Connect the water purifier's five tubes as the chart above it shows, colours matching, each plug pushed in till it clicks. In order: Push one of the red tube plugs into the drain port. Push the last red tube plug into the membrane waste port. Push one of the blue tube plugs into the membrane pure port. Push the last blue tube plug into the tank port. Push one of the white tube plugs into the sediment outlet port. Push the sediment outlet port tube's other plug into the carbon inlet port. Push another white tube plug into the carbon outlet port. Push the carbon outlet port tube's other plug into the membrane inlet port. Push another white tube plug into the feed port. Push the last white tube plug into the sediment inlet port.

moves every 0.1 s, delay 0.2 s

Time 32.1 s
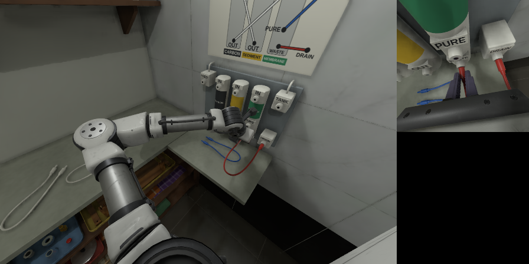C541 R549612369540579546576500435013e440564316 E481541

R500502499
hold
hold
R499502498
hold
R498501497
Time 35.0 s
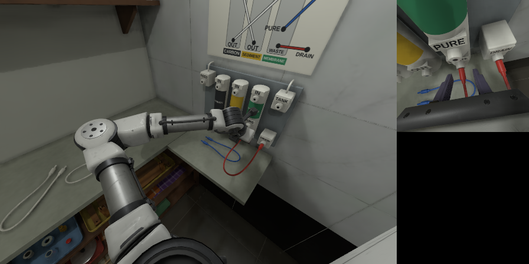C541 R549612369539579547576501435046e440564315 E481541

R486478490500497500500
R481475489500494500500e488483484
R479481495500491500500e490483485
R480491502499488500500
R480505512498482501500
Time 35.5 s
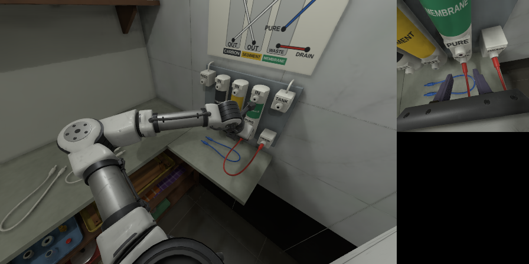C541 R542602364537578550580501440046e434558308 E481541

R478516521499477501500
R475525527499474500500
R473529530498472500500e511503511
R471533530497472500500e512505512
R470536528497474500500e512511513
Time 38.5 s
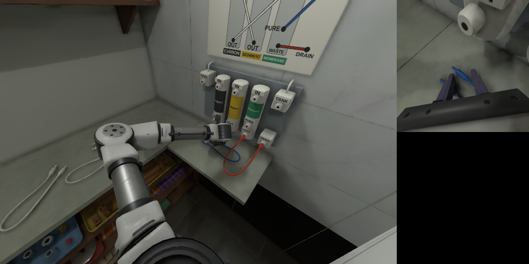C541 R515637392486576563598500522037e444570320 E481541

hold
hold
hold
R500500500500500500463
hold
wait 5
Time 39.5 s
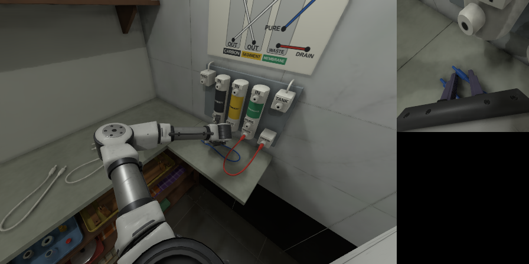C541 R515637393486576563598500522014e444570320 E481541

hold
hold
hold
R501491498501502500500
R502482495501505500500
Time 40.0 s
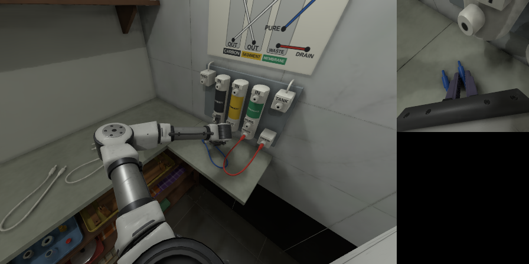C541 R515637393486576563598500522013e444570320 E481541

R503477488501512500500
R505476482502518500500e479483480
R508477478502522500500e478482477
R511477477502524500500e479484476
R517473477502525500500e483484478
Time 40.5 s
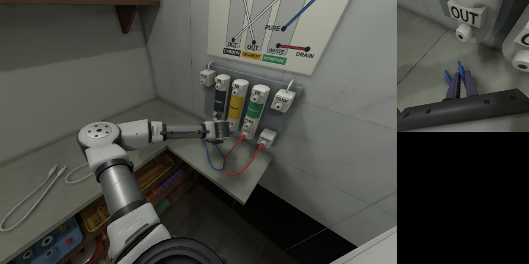C541 R517627386499575567600500501013e435563312 E481541

R523468476501525500500e488481481
R525466471501524500500e491480482
R525468466500523500500e492482483
R523473466500520500500e494486486
R521479471500516500500e497490491
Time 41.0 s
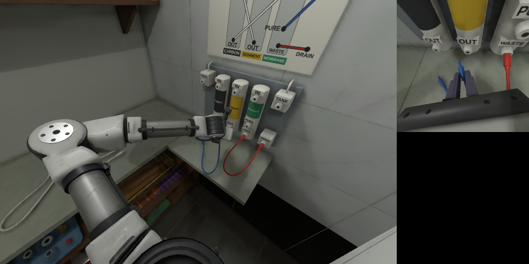C541 R528611372529573562590501456013e429553301 E481541

R521487482500513500500e503494500
R522492495499509500500
R519497505499505500500
R514500508
R507500506
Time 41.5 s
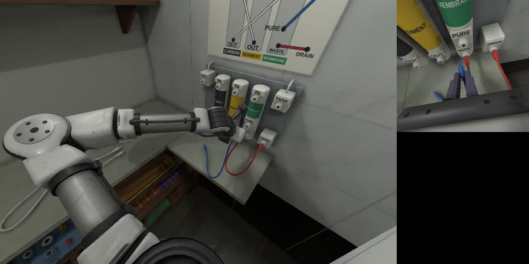C541 R540602362544574552576500435012e431550302 E481541

hold
hold
hold
hold
hold
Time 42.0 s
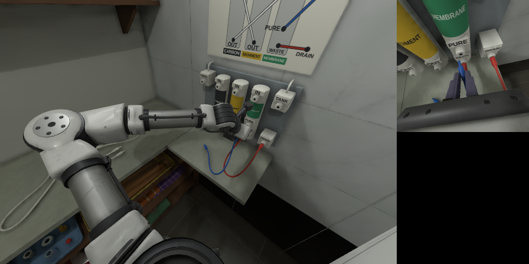C541 R543602364544574551576500435013e433550304 E481541

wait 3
R501499500
R502497500501500499500
R503495500
R503494500
R503495500501501499500
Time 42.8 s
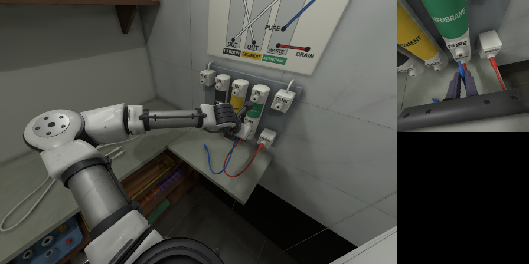C541 R544601364545573552576500435013e433550304 E481541

R502495500
R502495501
R503497503
R504499504
R504500504
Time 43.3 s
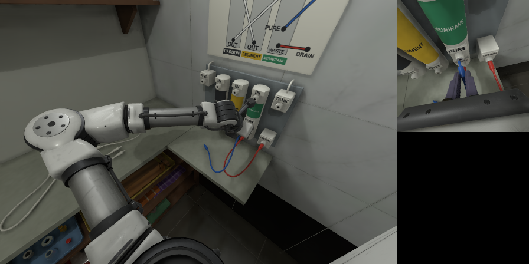C541 R545599365546572552575500434013e434550305 E481541

R505500505
R507500507
R508499509
R506500508
R505500507
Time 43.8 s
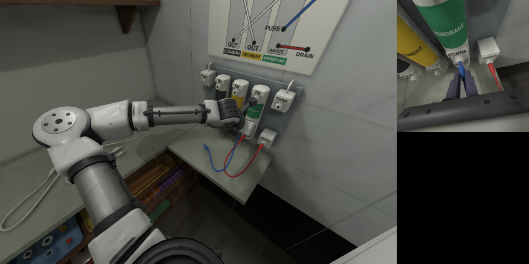C541 R547599367545573552575500434013e436550307 E481541

R507500508
R508500510501500499500
R509500511501500499500
R510501512501500499500
R510502511501500500500
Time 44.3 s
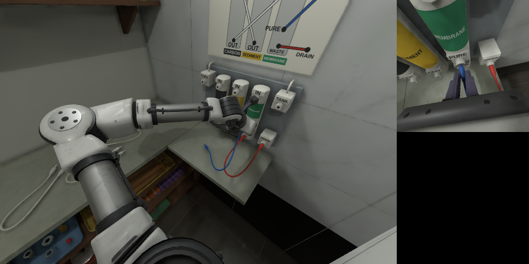C541 R548599368544574551575500434014e438550309 E481541

R509502511
R509502510500500499500
R501501501500500500500
hold
hold
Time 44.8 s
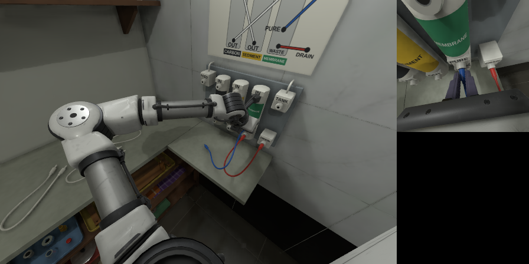C541 R549598369543575550576500435013e439549310 E481541

hold
hold
R500501500e498505501
R500501499e497509502
Re498507501
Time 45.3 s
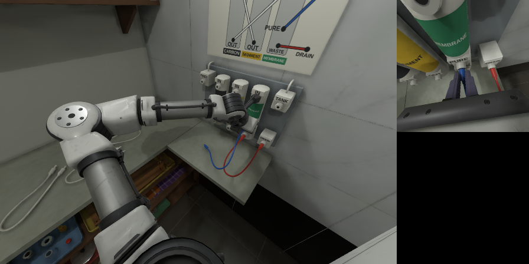C541 R549599369543575550576501435013e439550310 E481541

hold
hold
hold
hold
hold
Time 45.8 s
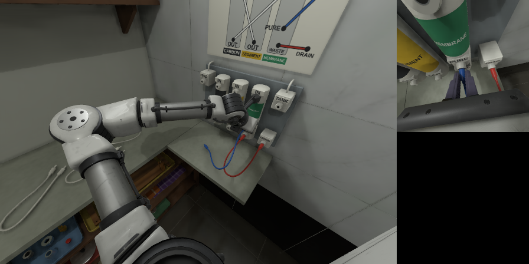C541 R549598369543575551576501435013e439551310 E481541

R499501499500500500533
hold
hold
hold
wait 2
R497495497
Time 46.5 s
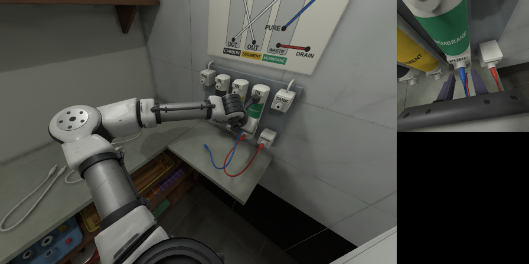C541 R549598369543575551576501435046e438551310 E481541

R492487493499499500500
R485482491499496501500e491496490
R479482491498491502500e490500491
R474489495497486502500e492498491
R470500500495480503500e495502496
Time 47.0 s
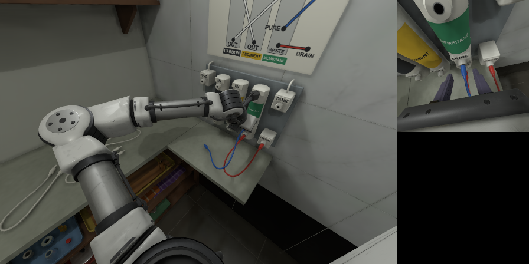C541 R544593366540576552579501438046e435550306 E481541

R467513505493476503500e498506501
R465526508492475503500
R466535509491474503500
R468539508491473502500
R473538506492473501500e507502508
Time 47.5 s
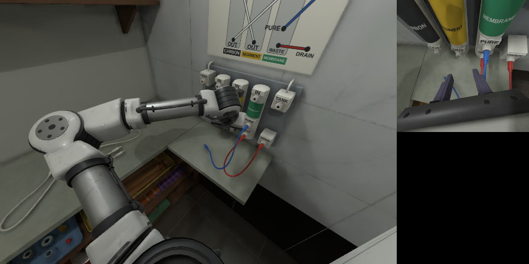C541 R526599367514583554597500474046e434552306 E481541

R477534505493473500500e510502510
R482532504494477500500e509507511
R486533505495482500500e507512511
R490531506497488499500e504513508
R495524505498494499500
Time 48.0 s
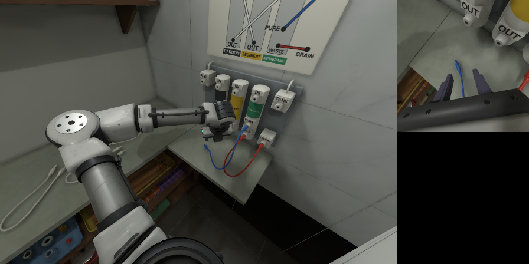C541 R513620370489590542597500525046e437556311 E481541

R498515503499498500500
hold
hold
hold
R500500500
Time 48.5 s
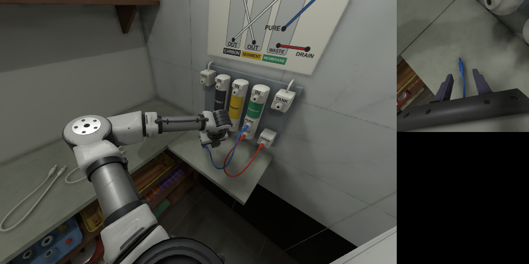C541 R511627372487591540595500530046e438559312 E481541

hold
R498502501500499500500
R497503502
R497504502500499499500
R498505502
R499506502
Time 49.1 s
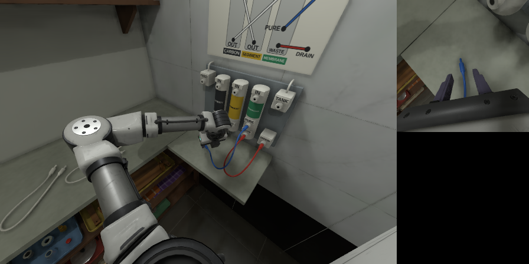C541 R510628372487591540595500531046e437560312 E481541

R499505502
R499505502
R500505502
R500505502
R499505502
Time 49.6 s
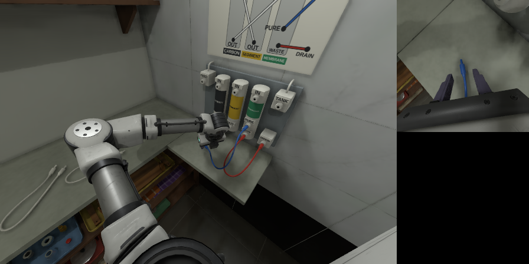C541 R510631374487591540595499531046e437562313 E481541

R499505502
R499505502
R500505503
R500505503
R499505502
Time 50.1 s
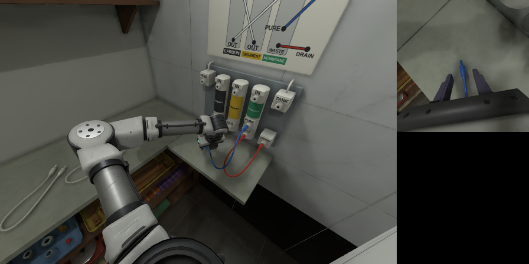C541 R509634375487591540595500531046e437564313 E481541

R499505502e502499501
R499505502
R500504501
hold
hold
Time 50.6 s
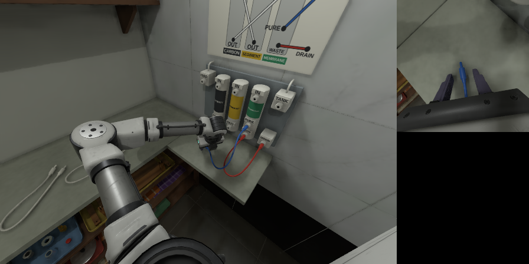C541 R509636376487591540595500531046e438564314 E481541

R500500500500500500460
R500500500500500500460
R500500500500500500460
hold
hold
R500500500500500500467
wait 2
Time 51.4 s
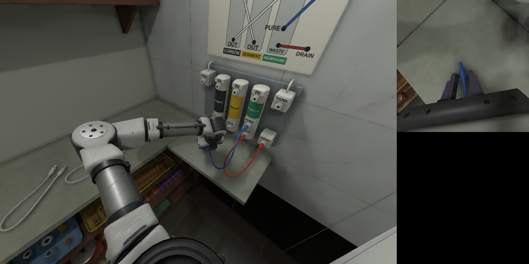C541 R509637376487591540595500531014e438565314 E481541

hold
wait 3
R501489500
R502477498500502500500
R507465494501506501500
R514457490503511501500e501475493
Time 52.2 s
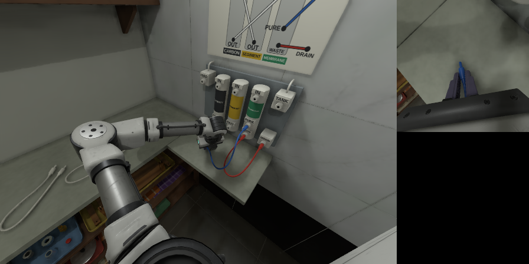C541 R509633376488591540595500531013e437563313 E481541

R521454485505516501500e498474490
R527454480506521501500e496479489
R530455477508523501500e496483489
R531455476509524500500e495485489
R532456476510523498500e493503495
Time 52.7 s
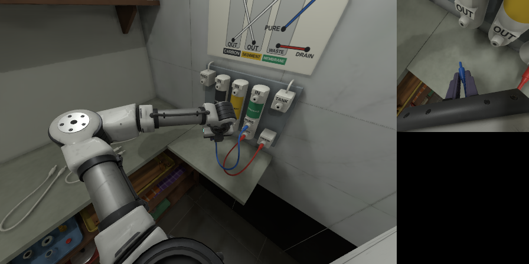C541 R520610368499587549600500503013e436551308 E481541

R532456476510522497500e495511500
R532457476509521497500
R534458475508521497500
R536461477506521497500
R536464481505519497500
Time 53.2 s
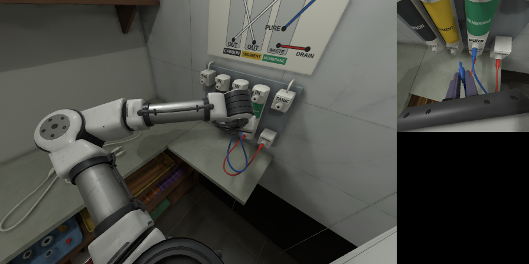C541 R538586355525577559592500461013e435551307 E481541

R534472490503515497500e515495511
R531481499502511498500
R523490506501507499500
R515496508501503499500
R508499506
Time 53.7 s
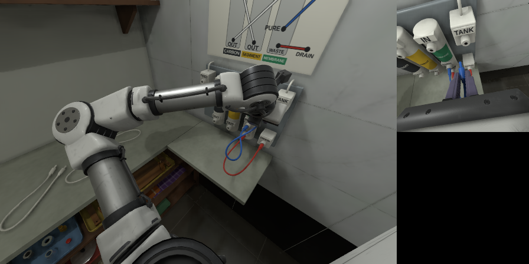C541 R556570349545572554577500436013e443549313 E481541

hold
hold
hold
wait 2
R501498499
R503496499499500501500
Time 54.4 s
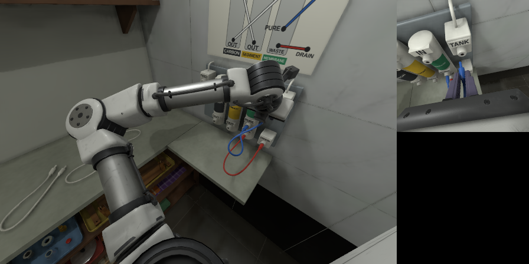C541 R559570351546571554576500435013e445549314 E481541

R504496499
R504496500499500501500
R503496500
R503496499499501501500
R503497500
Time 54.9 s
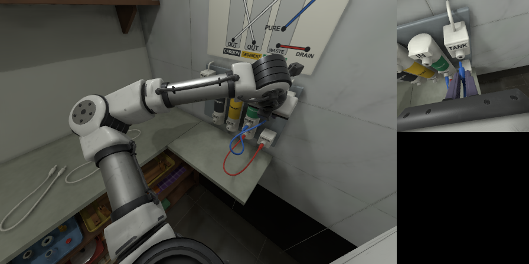C541 R561568351545572553576500435013e447547315 E481541

R504498503499500500500
R504500505
R504500504
R503500504
R504500505
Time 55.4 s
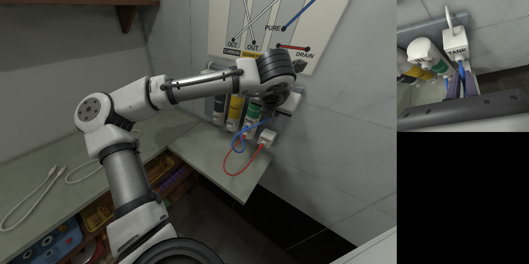C541 R563567352545573551576500435013e450547317 E481541

R505501506
R505502506
R504502505
R505501506
R506501507
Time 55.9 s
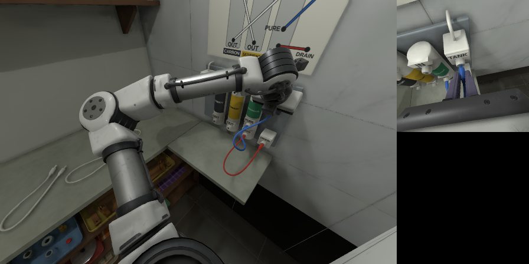C541 R565567354545573552576500434013e451547318 E481541

R506502508
R506502508
R507501508
R508501510
R501502501500500500500
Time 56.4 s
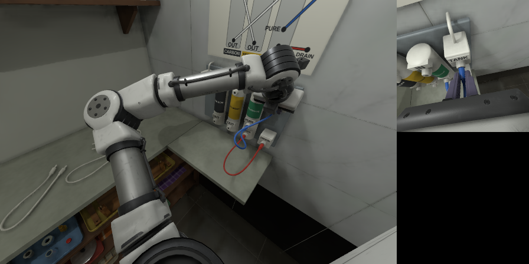C541 R566567356544574551576500435013e454547319 E481541

hold
hold
hold
hold
hold
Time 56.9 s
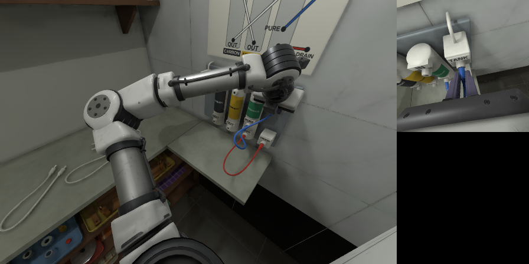C541 R565567355544574551576500435013e453547319 E481541

R501502500
hold
hold
R500500500500500500500
hold
hold
hold
R500500500500500500517
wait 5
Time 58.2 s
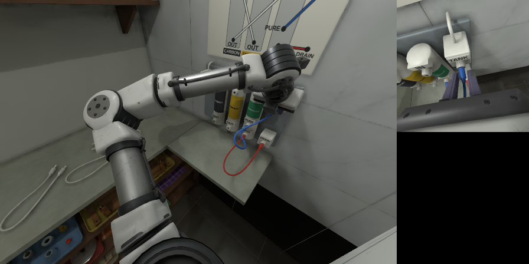C541 R565567355544574551576500435030e453547318 E481541

R498497498
R493490493
R485483488
R474478485
R463479485499500501500e473500481
R453486488e465509477
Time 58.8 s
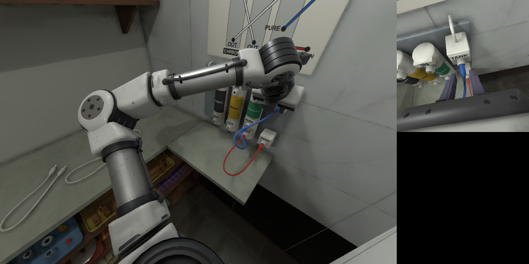C541 R560561351544574551576500435030e448546315 E481541

R447496493e461520476
R444507499499501501500e460530475
R444516503e462535473
R445521506499500501500e465539472
R446523507e469541471
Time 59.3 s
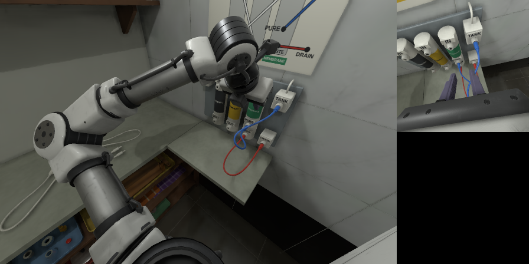C541 R534558347544575550575500434030e427558301 E481541

R446525507499500501500e473539468
R446525507499500502500
R447524507
R447525507498500501500
R446525507498499501500e488531467
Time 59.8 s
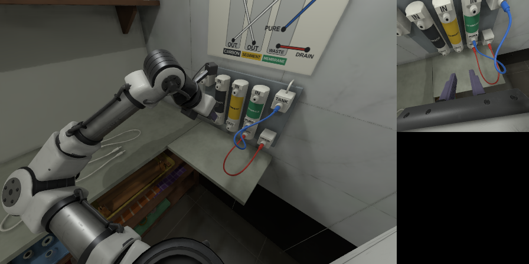C541 R504571350543576548575500434030e413580284 E481541

R446524507499499502500
R447524507
R447525506499500501500
R447524506499499501500e498521475
R447524506499499502500e499517478
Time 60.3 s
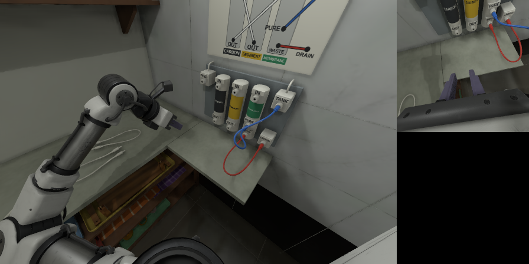C541 R475585353542578547575500434030e409597268 E481541

R446524506499499502500e500515481
R446525506e501513484
R447525505499500501500e501511486
R447525505e501508489
R447525505499499501500
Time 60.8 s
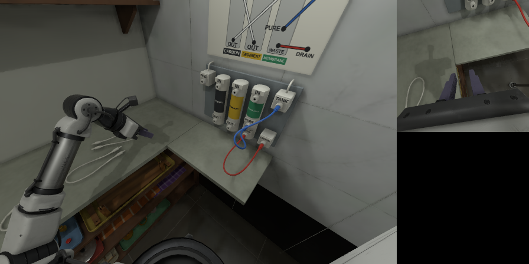C541 R445598356541579546575500434030e409606257 E481541

R448525506499499502500
R448526506
R449528506499500501500
R452531507e500499504
R459533508
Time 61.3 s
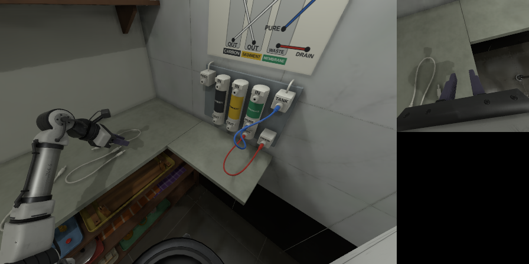C541 R413614359540581544575499434030e410609256 E481541

R470532509500499502500
R482529509
R492523508
R498515506
R500507503
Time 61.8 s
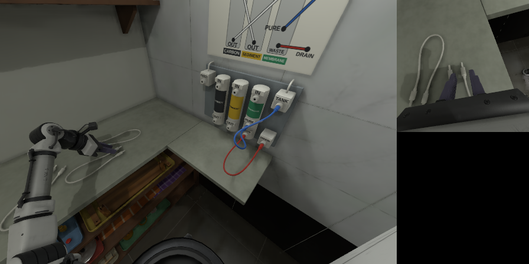C541 R399629363539581544575500434030e412611260 E481541

hold
hold
R501500500
R502501499499500500500
R502503498
R503504497
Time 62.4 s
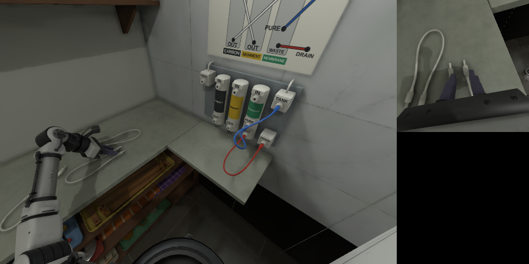C541 R399632364538581544575500434030e412612260 E481541

R503504497500501500500
R502504498
R501505500
R501505501
R501506501
